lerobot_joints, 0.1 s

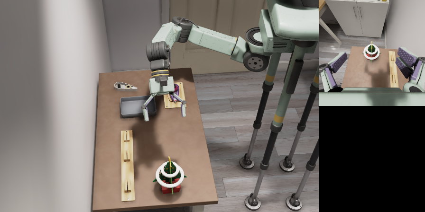R joints 15 102 -69 93 -60 63 -21, 612 453 1080, -15 75 -64, 98 20 1, 120. Torso joints 599. Base. Camera 565 1381 2108, 5 -69 -72, -100 -6 -2
{"j1.pos": 15.0, "j2.pos": 102.4, "j3.pos": -68.8, "j4.pos": 92.7, "j5.pos": -59.7, "j6.pos": 62.7, "j7.pos": -20.6, "grip.pos": 100, "t1.pos": 598.8, "forward.pos": 0.0, "left.pos": 0.0, "turn_left.pos": 0.0}

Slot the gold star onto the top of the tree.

{"done": true}
